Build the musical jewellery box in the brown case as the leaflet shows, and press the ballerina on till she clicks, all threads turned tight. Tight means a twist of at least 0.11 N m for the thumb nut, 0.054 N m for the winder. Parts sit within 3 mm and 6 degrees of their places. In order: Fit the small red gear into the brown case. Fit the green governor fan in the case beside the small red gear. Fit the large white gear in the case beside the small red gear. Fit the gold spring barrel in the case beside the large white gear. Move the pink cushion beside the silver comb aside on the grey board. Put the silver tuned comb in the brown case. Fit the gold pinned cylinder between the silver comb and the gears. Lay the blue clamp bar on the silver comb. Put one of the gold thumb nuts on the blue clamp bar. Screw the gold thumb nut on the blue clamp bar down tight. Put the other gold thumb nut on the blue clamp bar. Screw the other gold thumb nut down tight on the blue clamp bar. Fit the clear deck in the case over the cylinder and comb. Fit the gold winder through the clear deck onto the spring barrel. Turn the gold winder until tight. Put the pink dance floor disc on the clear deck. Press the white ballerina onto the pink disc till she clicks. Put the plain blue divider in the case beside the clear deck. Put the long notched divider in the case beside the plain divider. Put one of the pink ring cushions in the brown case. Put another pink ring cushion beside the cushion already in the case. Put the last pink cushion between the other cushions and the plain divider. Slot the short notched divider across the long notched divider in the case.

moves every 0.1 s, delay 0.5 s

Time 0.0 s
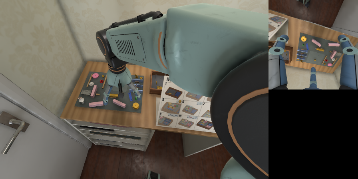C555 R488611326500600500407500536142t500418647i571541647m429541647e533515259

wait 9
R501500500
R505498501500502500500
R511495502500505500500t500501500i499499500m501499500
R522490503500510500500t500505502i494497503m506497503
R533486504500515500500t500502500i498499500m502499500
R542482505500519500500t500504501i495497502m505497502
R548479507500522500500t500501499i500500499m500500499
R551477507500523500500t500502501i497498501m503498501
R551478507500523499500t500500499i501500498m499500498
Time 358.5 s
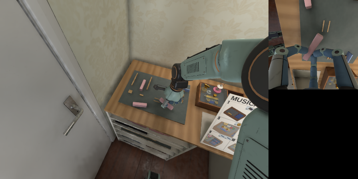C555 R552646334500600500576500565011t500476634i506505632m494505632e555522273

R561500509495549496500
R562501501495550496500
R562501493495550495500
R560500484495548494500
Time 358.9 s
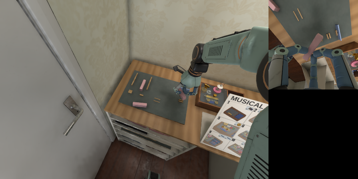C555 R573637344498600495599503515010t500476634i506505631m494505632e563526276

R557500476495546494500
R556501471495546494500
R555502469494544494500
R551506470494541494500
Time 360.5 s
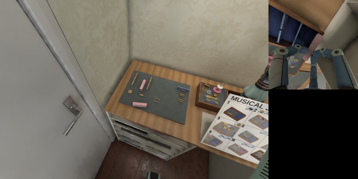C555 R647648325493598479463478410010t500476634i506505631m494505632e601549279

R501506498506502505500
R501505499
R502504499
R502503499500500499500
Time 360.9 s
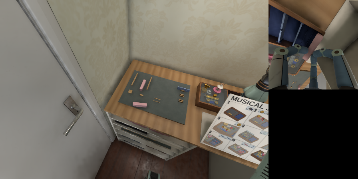C555 R647649325489598485462482409010t500476634i506505631m494505632e602548277

R501503500499500498500
R500503500499499496500
R499503500499498495500
R499501500499499497500
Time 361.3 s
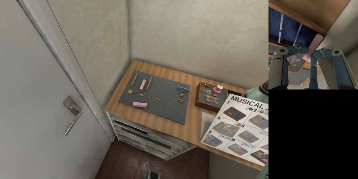C555 R647651325484598491461485409010t500476634i506505631m494505632e604548276

hold
hold
R499503500503499495500
R497506499506498491500
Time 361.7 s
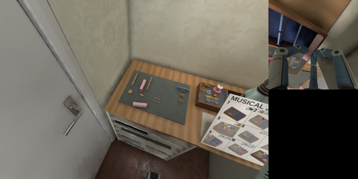C555 R647652325488599490461486409010t500476634i506505631m494505632e603548276

R497507498505498494500
R499507498
R500507499
R499507499
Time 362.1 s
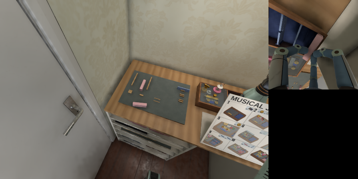C555 R647653325491599489461487409010t500476634i506505631m494505632e602548277

R499505499
R500503499
hold
R500501500
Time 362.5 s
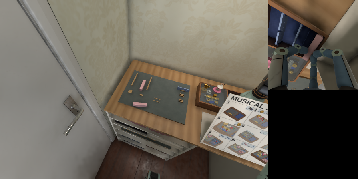C555 R647656324498600495463494407010t500476634i506505631m494505632e599544276

hold
hold
Rm506495495
Rt500507496i499498497m501498497
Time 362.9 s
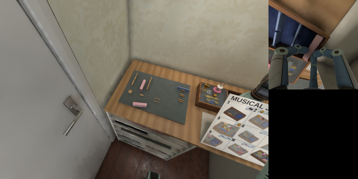C555 R646658324498600495463494407010t500476634i506505631m494505632e600544276

Rt500503498i508503500m492503500
Rt500500499i514506502m486506501
Ri515506502m486506502
Rt500498499m490505501
Ri505503501m496502501
Ri501501501m498501501
hold
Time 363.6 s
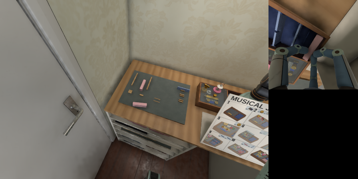C555 R646658324498600495463494407012t500477634i507506630m493506631e600544276

hold
Rm499501500
hold
hold
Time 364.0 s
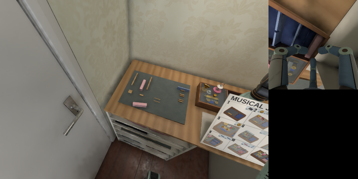C555 R646658324498600495463494407032t500476632i521512633m479512632e600544276

R500494500
R499487501m501500500
R493477505500495500500
R485472512500488500500m500499500
R472476523501478501500
R460484533501468502500i501501499m499500500
R455493537501464501500
R454497538501463501500t500499500m499501500
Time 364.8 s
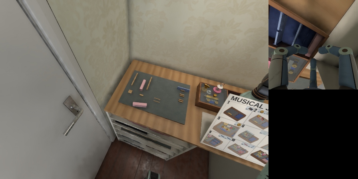C555 R646655324498600495463494407033t500476632i521512633m479512632e599543275

R454499538501463502500
R453500539501462502500t500498500i501500500m499501500
R452501536501462502500
R450501534501462502500i501501500m499501500
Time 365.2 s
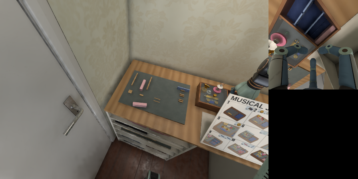C555 R635645334499600495493495400033t500476632i521512633m479512632e592538277

R448500529501460502500
R446500523501459502500t500499500i501501500m499501500
R443499515502458501500
R441500507502457501500i501500500m499500500
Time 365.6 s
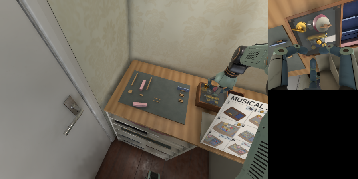C555 R613645352500600496554497416035t500474632i522513632m478513632e580542286

R441500498501458502500m499500500
R441500490501459502500t500499500i501501500
R443500483501461501500t500499501
R444500479501462501500t500498501i501501500m499501500
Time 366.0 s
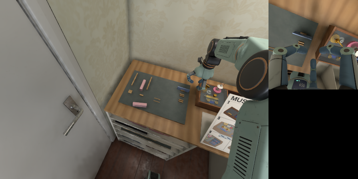C555 R593645363500600496589499455037t500474632i523514632m477513633e572545290

R444500477500462501500
R444500477500462501500t500499500i501500500m499501500
R444500477500463501500
R445501477500463500500t500499500m499500500
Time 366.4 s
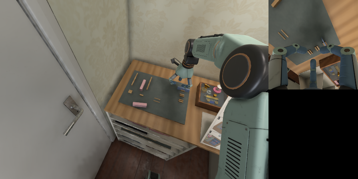C555 R564645362500600498597501524039t500473632i524514632m476514633e557538288

R448504478501464500500
R452508480500468501500
R463512484500476501500
R474516489500483501500
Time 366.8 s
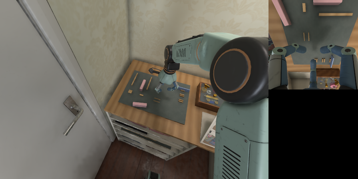C555 R540645353500600499569501573042t500471633i525515632m475515633e547531283

R486516494500490500500
R495511498500496500500
R499506500
R500502500
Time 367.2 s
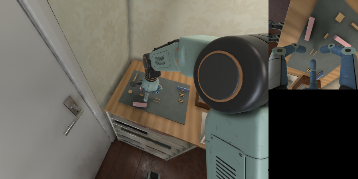C555 R518647344500600500525500597043t500470633i525514633m474514633e538530280

hold
hold
R501506500
R501513499
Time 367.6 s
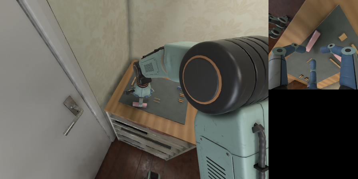C555 R513653342501600500512500599043t500470633i525514633m474514633e536532281

R501520499499501500500
R500523499
R500520500
R500513500
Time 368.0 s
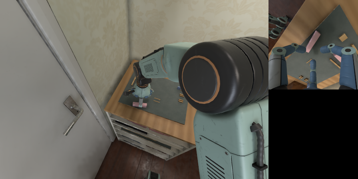C555 R513653342500600500512499599043t500470633i525514633m474514633e535532282

R500506500
hold
hold
Rt500506500i496498500m505498500
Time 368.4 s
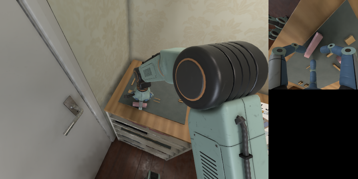C555 R513662341500600499513501599043t500470633i525514633m474514633e535536285

hold
Ri496498500m505498500
Rt500504500i496498500m504497500
Ri496498500m504497500
Rt500503500i496497500m504497500
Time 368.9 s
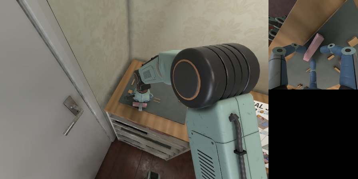C555 R513664341500600500513500599043t500470633i525514633m474514633e534538286

Rt500503500i496497500m505497500
Rt500504500i496497500m505497500
Rt500498500i496498500m505497500
Rt500498499i500500499m505497499
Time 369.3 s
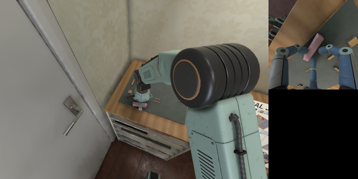C555 R513664341500600500513500599029t500478633i520512633m481511633e534538286

Ri501500500m505496499
Ri502501500m505496499
Rt500503499i498499499m502498498
Rt500506498i494497497m504497496
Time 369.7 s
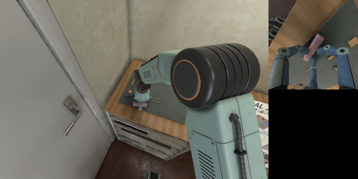C555 R513664341500600500513500599022t500479634i516509633m485509634e534538286

hold
Rt500505498i495497498
Rt500506497m504495496
Ri497496498
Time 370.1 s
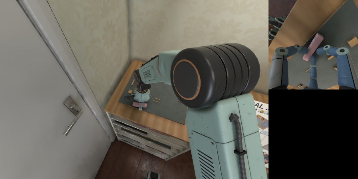C555 R513664341500600500513500599020t500477633i516509633m490507633e534538286

Rt500507497m504494496
R500497500
R500491500t500508496i498495497m504493496
R503479501500502500500i496496497m504495496
R508464502500505500500
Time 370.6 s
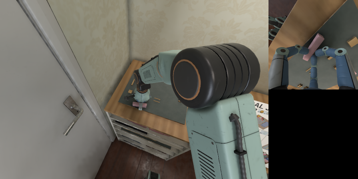C555 R513664341500600500513500599016t500478633i511508631m491508632e534538286

R520459503500513501500
R536463506499524501500
R551473510498534500500
R558486512498539499500
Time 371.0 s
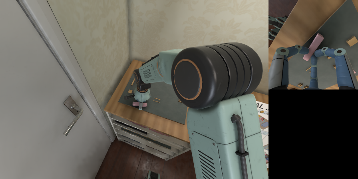C555 R513662341500600500513500599013t500478634i510507630m493507630e534537286

R560496512498541499500
R561499512498542499500
R560500512498541499500
R561500512498541499500
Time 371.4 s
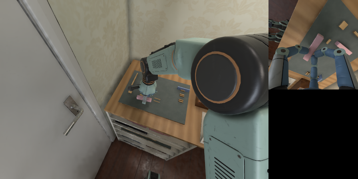C555 R522647343499600500533501594012t500478634i509507630m494507630e541528279

R561500511498542498500
R561500509498542498500
R562500505497543497500
R563501501497544497500
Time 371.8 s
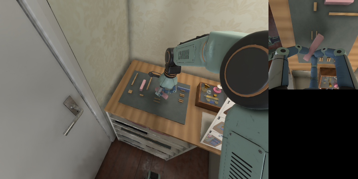C555 R551643348498600497585503552012t500478634i509507630m494507630e555530281

R563501496498544497500
R561500491498544497500
R560499486497544496500
R558500481497542496500
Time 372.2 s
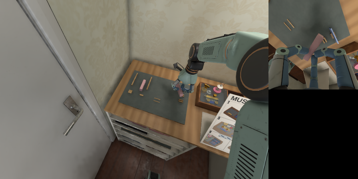C555 R577643352497600494600502491012t500478634i509507630m494507630e567535284

R558500477497542496500
R556500475497542496500
R555501473497541496500
R552502474497539496500
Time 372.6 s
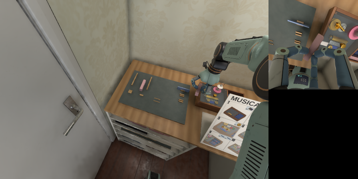C555 R604643350496600492573497432012t500478634i509507630m494507630e579539284

R545505477497534496500
R536508481497527496500
R525509487498518497500
R513510494499510498500
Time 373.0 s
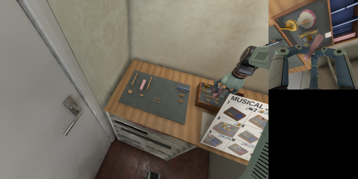C555 R626643341496599490526491404012t500478634i509507630m494507630e588541281

R505507498500504499500
hold
hold
hold
